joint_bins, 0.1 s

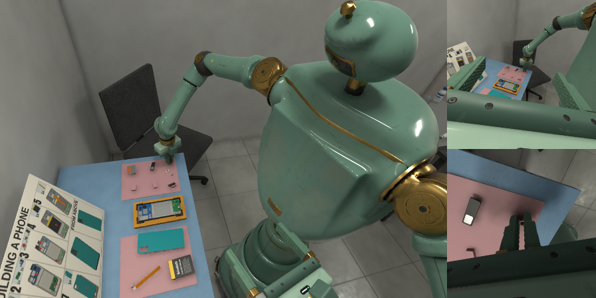R joints 40 77 -87 87 91 -48 -77, 287 -516 21, 0 1 -100, -97 -24 0, 9. L joints 21 54 -12 128 -70 65 -76, 346 128 455, 3 -100 -10, -99 -2 -10, 110. Torso joints 432. Base. Camera 542 258 898, -41 -58 -70, -86 50 9

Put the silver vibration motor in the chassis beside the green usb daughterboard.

131 132 130 137 126 122 139 18 128 128 128 128 128 128 128 255 128 128 128 128
